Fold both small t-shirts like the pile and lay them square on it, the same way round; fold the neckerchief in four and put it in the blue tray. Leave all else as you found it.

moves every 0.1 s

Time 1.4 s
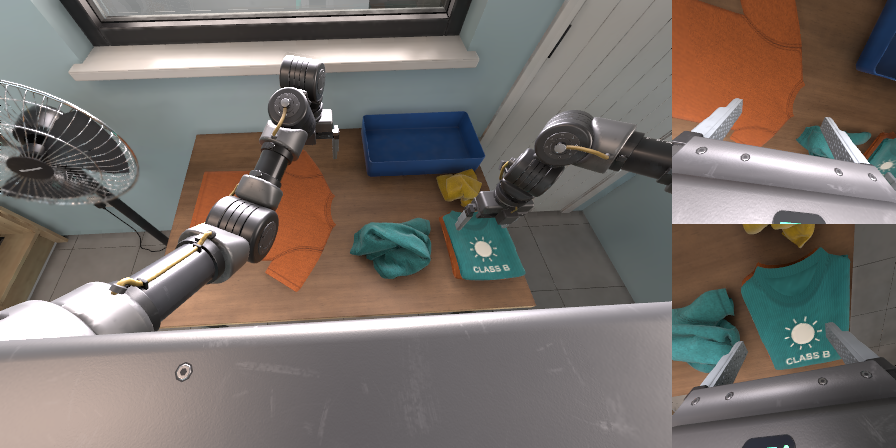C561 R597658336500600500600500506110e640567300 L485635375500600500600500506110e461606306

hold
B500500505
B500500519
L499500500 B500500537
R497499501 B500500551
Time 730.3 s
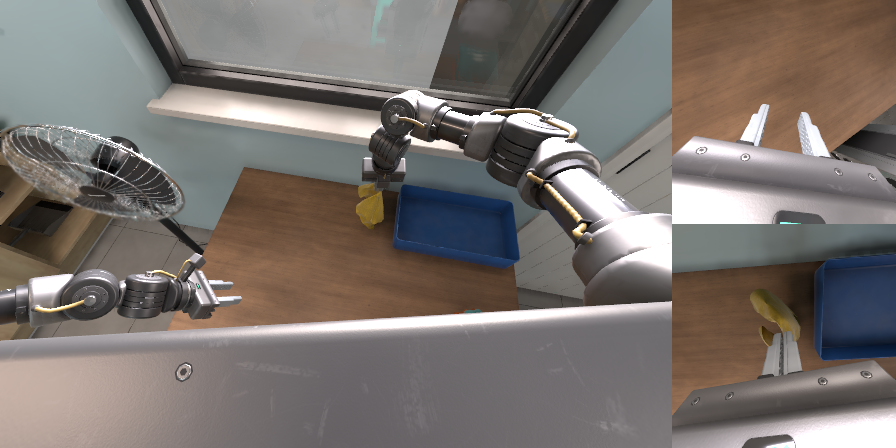C561 R535666373504599517600497495002e581582330 L435678296550583524563484424041e353584258

R514500499501507501500
R513500499500506501500
R510500499500505501500
R508500499500504501500
R505500500
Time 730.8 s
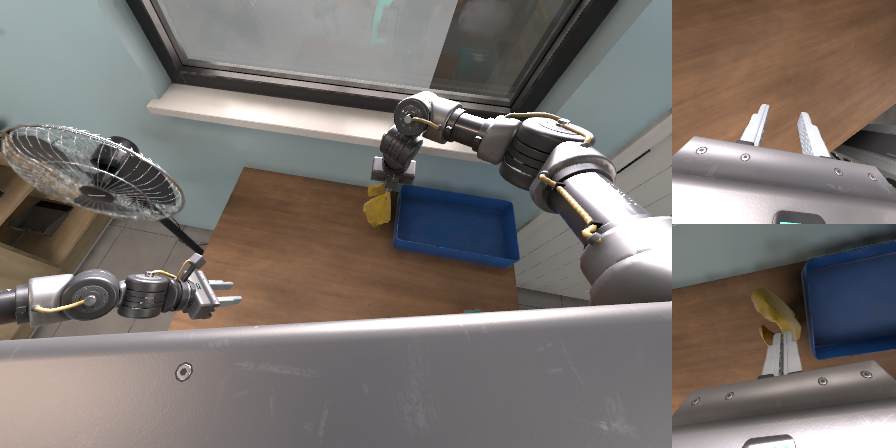C561 R540666373504598517599499485002e587583329 L435678296550583524563484424041e353584258

R503500500500501500500
R502500500500501500500
hold
hold
hold
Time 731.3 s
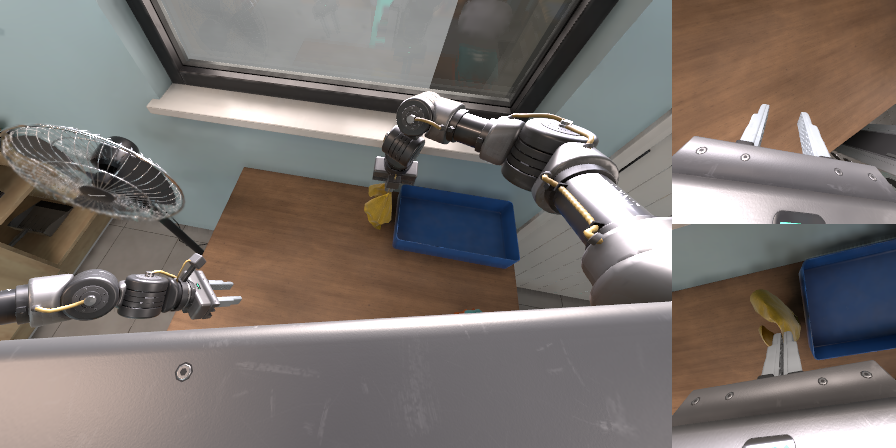C561 R541666373504598517599499484002e587583329 L435678296550583524563484424041e353584258

hold
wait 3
R501500500
R503501499500499500500
R505502499500498500500
R507503499500498500500e506497500
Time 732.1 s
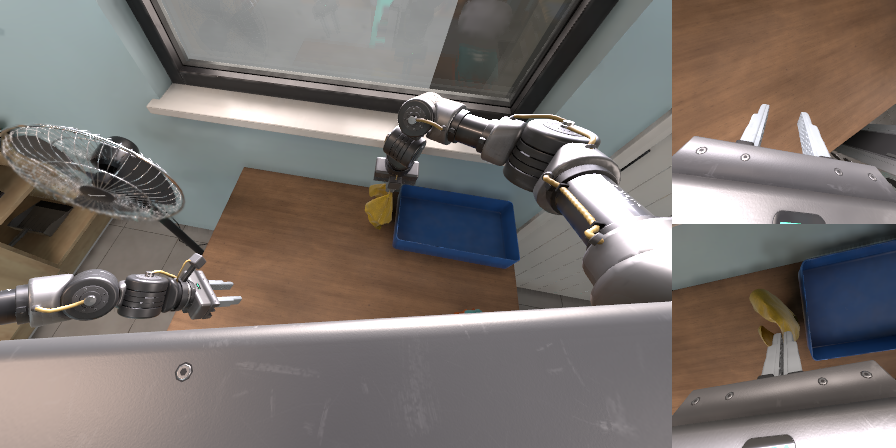C561 R542667373503598517599499485002e589583329 L435678296550583524563484424041e353584258

R508504499499498500500
R509505498499497500500
R510507498499496500500
R511507498500496499500
R512507498500496499500
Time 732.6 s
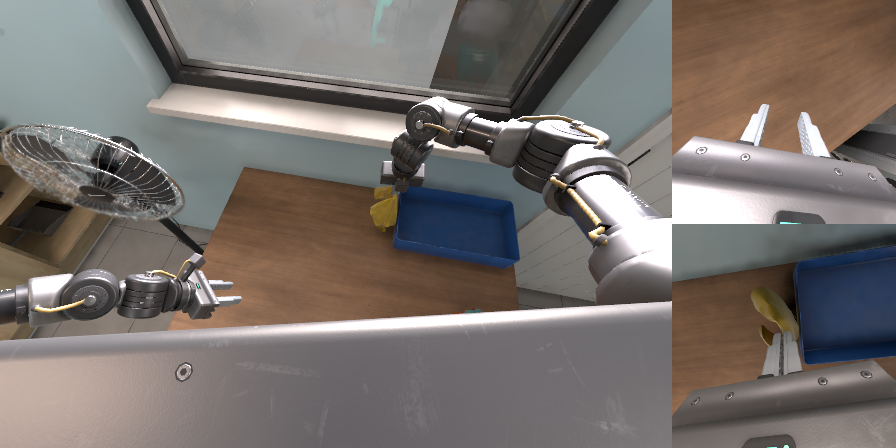C561 R547670372503599516600498491002e592583328 L435678296550583524563484424041e353584258

R512507498499495500500
R512508498499496500500
R512509498499497500500
R510509498500497499500
R510509498
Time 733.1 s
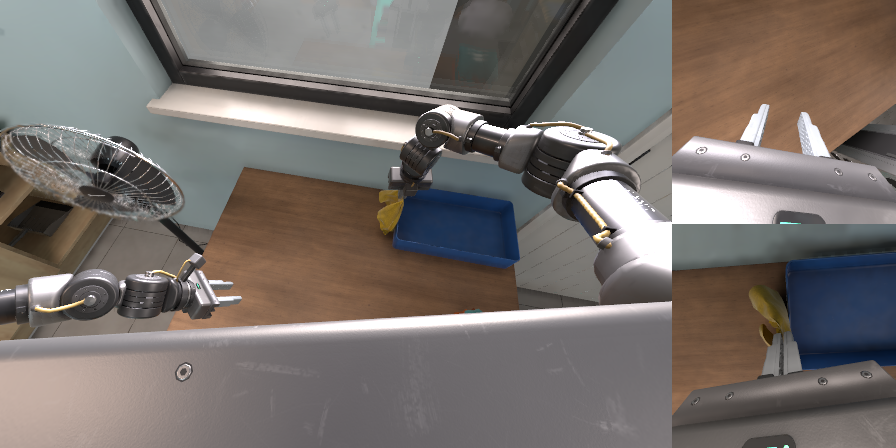C561 R553674371503599515600498498002e596584326 L435678296550583524563484424041e353584258

R510510498500500500500
R510511498
R509511498
R509512498499500500500
R509512498
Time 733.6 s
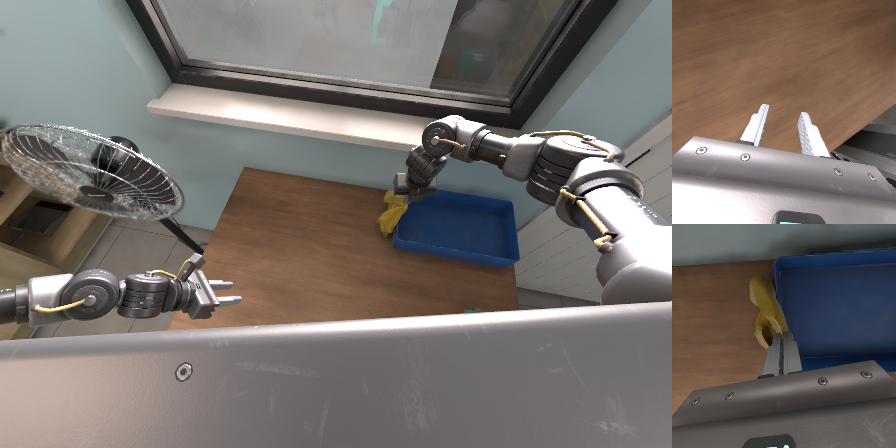C561 R558679370503599515600498498002e598587324 L435678296550583524563484424041e353584258

R509511498
R509510498
R509509498
R510509497
R511508497
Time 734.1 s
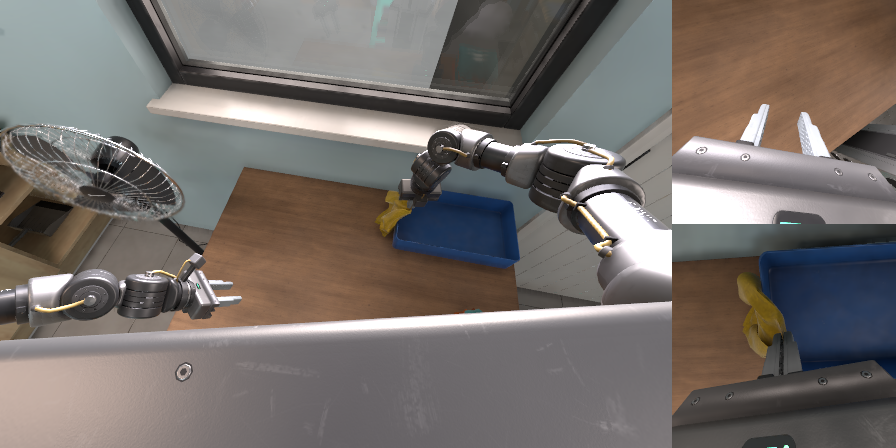C561 R562685369503599514600498498002e601589322 L435678296550583524563484424041e353584258

R511507498500501500500
R512506498499502501500
R512506498500502501500
R513506497500502500500
R513506497500502500500
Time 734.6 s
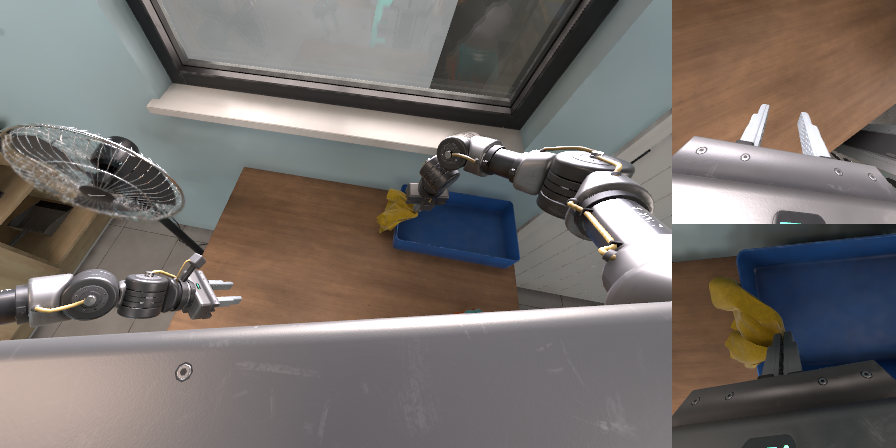C561 R568688368502599514600498495002e604591319 L435678296550583524563484424041e353584258

R513505497500502500500
R512504498500502500500
R511504498
R509503498500501500500
R508503498500501500500
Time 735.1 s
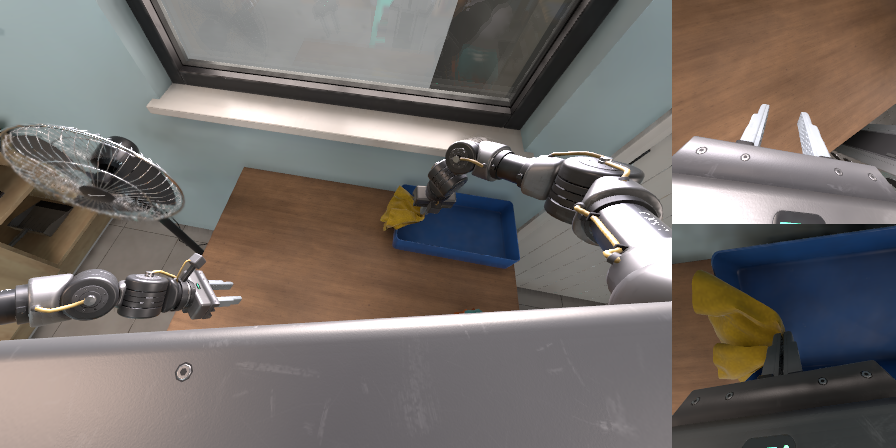C561 R574690367503599513600498492002e607591317 L435678296550583524563484424041e353584258

R507502498
R505501499500501500500
R503500499
hold
hold
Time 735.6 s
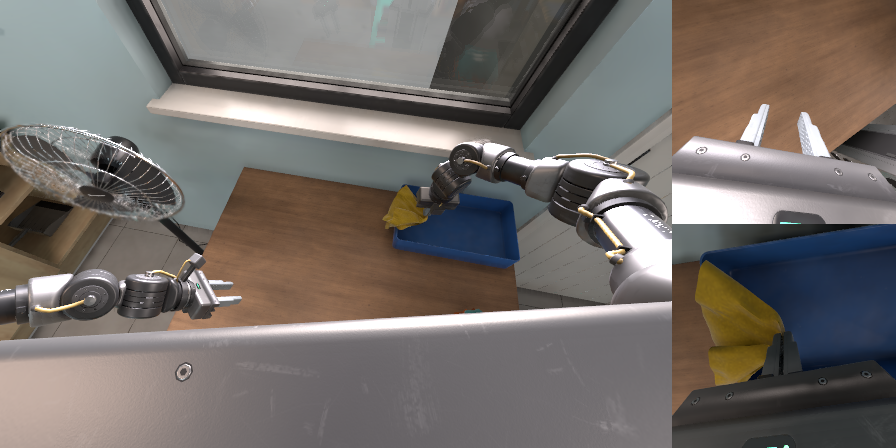C561 R576691366503599513600498491002e609591316 L435678296550583524563484424041e353584258

hold
hold
hold
hold
hold
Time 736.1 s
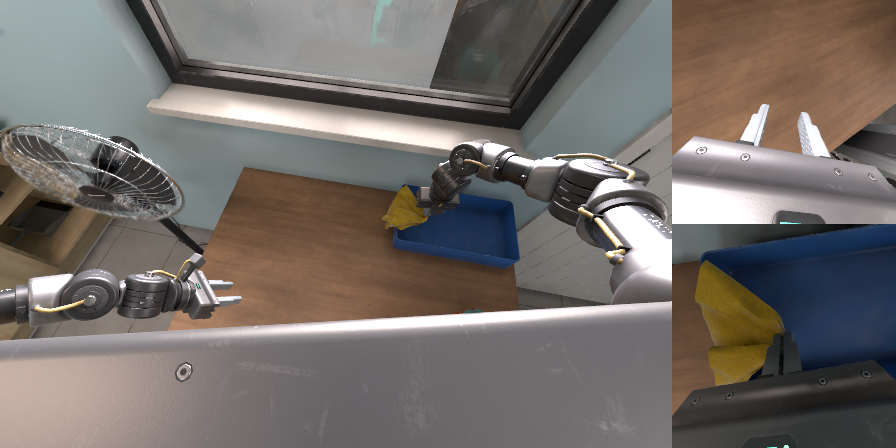C561 R576691366503599513600498491002e609591316 L435678296550583524563484424041e353584258

hold
hold
hold
R501500500
R502501500
R504502499500501500500
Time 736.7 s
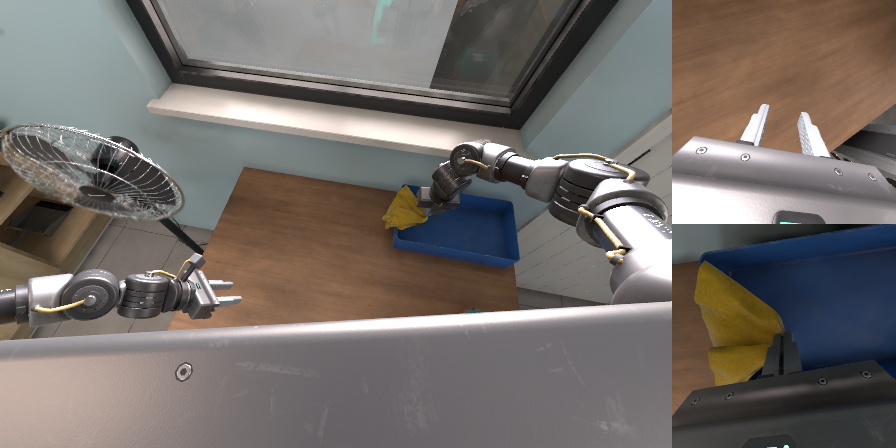C561 R577691366503599513600498491002e609591316 L435678296550583524563484424041e353584258

R506503499e503498499
R508504499500501501500e504498498
R510504499500502501500
R512506497
R513506498501502500500
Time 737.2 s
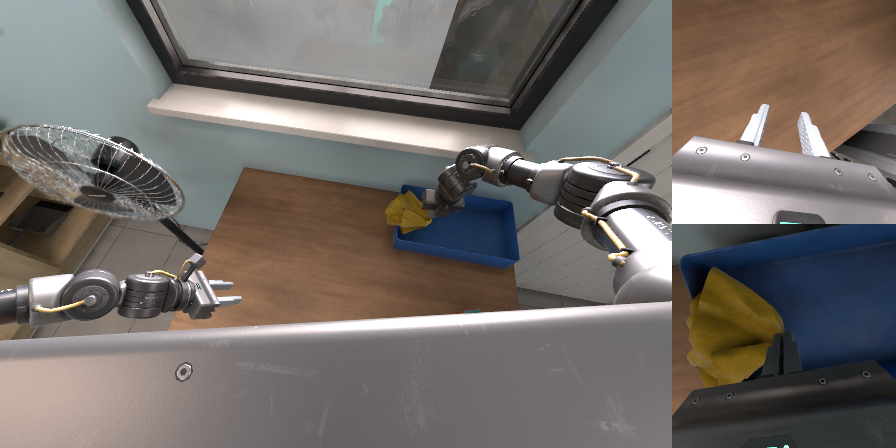C561 R581694366502599513599499489002e611592315 L435679296550583524563484424041e353584258

R514506497501502500500
R515507497500502500500
R514507497500502501500
R515507498500502501500
R515506497500502500500
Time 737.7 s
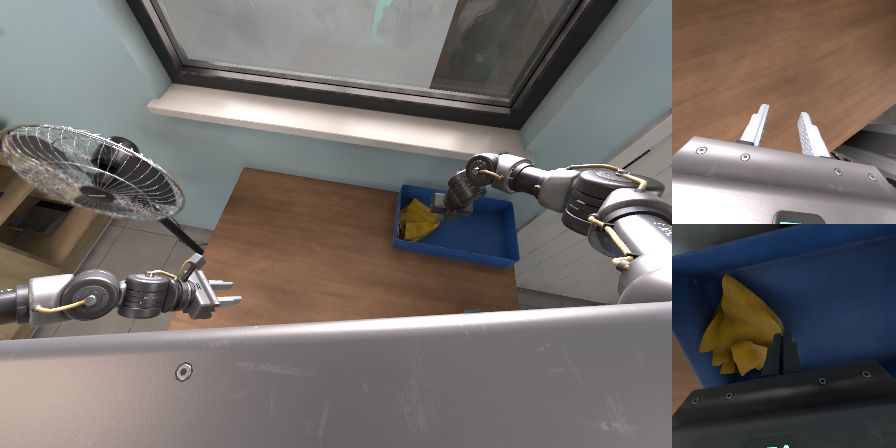C561 R589697364502599514599500485002e614593312 L435679296550583524563484424041e353584258

R514506497500502500500
R514507497500502500500
R514507497500503500500
R514507497
R514507497500502501500
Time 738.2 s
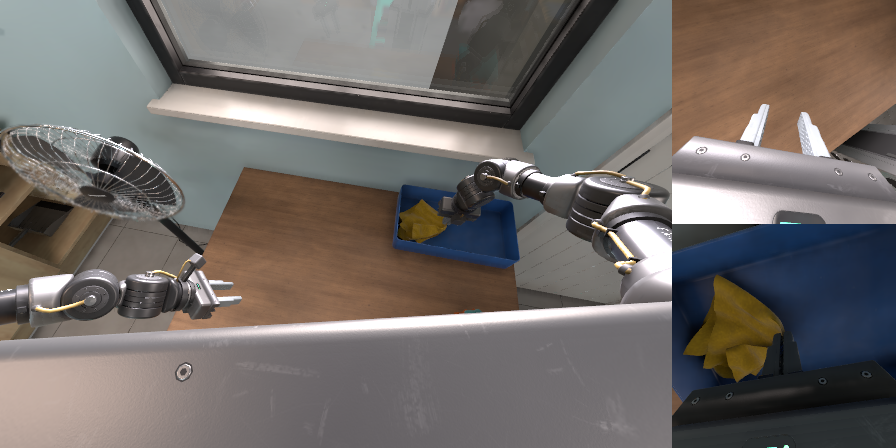C561 R596701363502599513598500482002e616594310 L435679296550583524563484424041e353584258

R514507497500502501500
R514507497500503500500
R514507497499502500500
R515506497499502500500
R515505497500503500500
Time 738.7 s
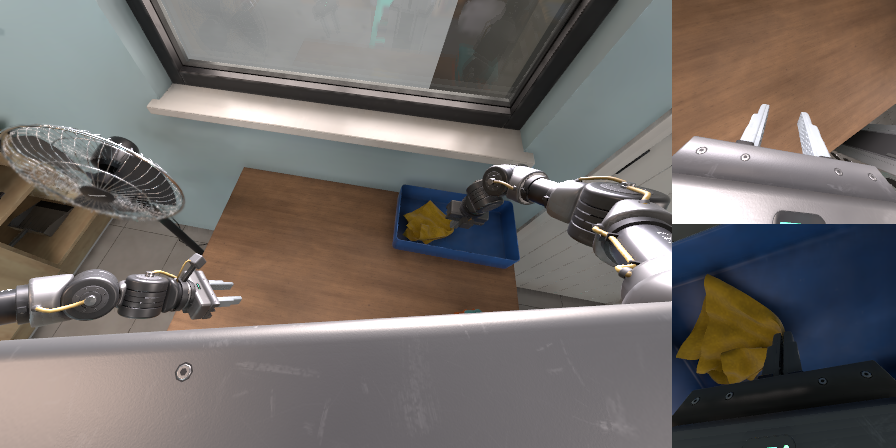C561 R603704362502599512597501478002e617596308 L435679296550583524563484424041e353584258

R515505497500503500500
R514505496499503501500
R514504496499504501500
R514504495500504500500
R514504495500504500500
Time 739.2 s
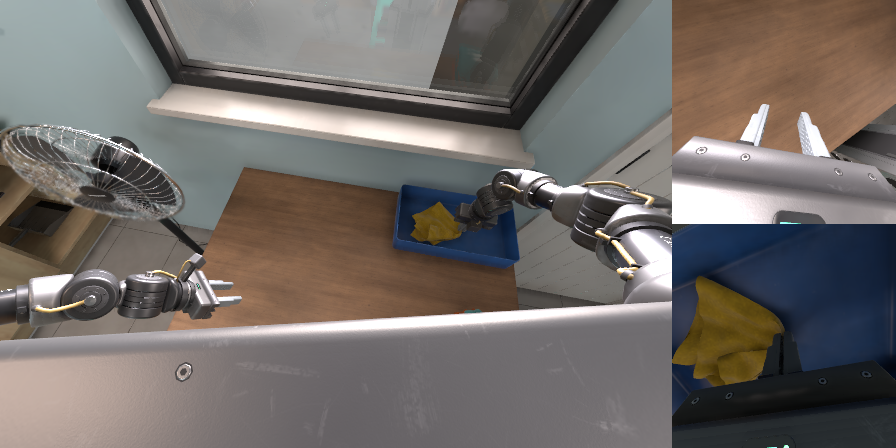C561 R610706360502599511596501472002e618597306 L435679296550583524563484424041e353584258

R513503495500503501500e504498499
R512502496499503501500e502498500
R510502496
R508502497500502500500
R505501498
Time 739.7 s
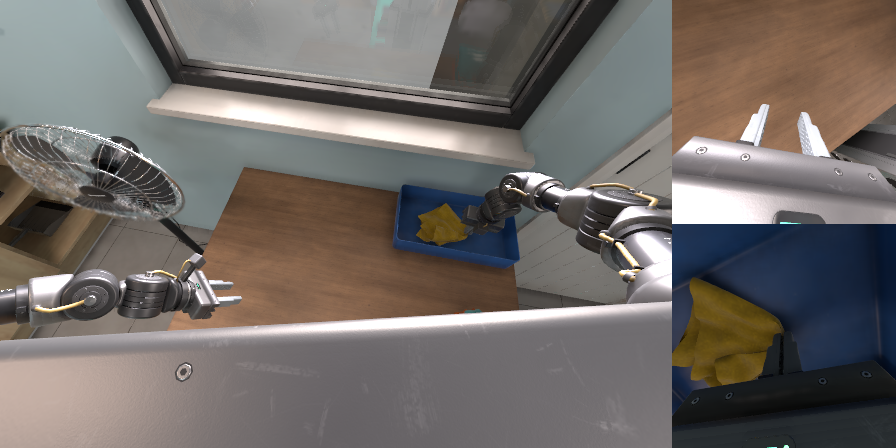C561 R615707358502599511595502468002e620596305 L435678296550583524563484424041e353584258

R503500499500501500500
hold
hold
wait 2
R500500499500501500500
R500500498500502500500
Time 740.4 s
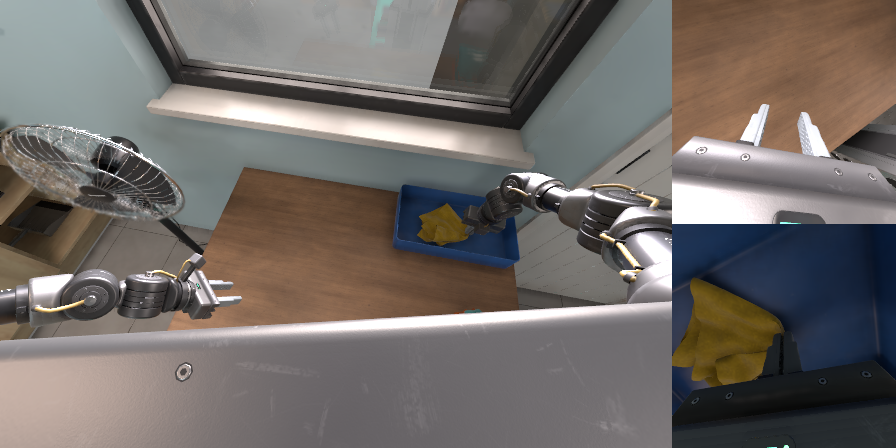C561 R616707358502599511594502467002e620596305 L435678296550583524563484424041e353584258

R501500495499504500500
R501499493499505500500
R501499491498507501500
R500499489498508501500
R500499489498509501500
